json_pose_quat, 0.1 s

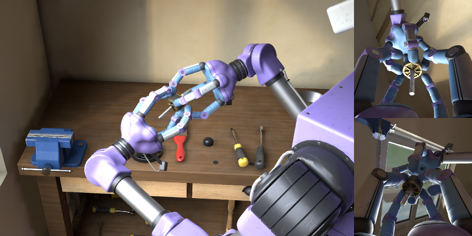R 582 -54 310, 39 87 -31, -67 50 55, 39, tips 0 -28 177, 29 0 178, 0 30 178, -29 0 177. L 585 -46 308, -8 -94 34, 0 -34 -94, 72, tips 0 45 179, 45 0 179, 0 -46 179, -45 0 178. Camera -190 772 1066, 56 -59 -58, -73 -69 0
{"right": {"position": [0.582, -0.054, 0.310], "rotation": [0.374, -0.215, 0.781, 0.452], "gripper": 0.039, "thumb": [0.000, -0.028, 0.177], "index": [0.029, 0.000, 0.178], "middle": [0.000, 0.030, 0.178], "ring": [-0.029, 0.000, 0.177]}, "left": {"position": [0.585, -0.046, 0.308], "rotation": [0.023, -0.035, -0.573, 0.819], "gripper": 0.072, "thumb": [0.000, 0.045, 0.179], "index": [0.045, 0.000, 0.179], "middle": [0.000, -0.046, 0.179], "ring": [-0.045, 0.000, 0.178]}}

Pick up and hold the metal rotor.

{"right": {"position": [0.582, -0.054, 0.311], "gripper": 0.024, "thumb": [0.000, -0.009, 0.167], "index": [-0.001, 0.001, 0.160], "middle": [0.001, -0.001, 0.160], "ring": [-0.001, -0.001, 0.163]}, "left": {"gripper": 0.059, "thumb": [0.000, 0.034, 0.179], "index": [0.033, 0.000, 0.179], "middle": [0.000, -0.035, 0.179], "ring": [-0.034, 0.000, 0.178]}}
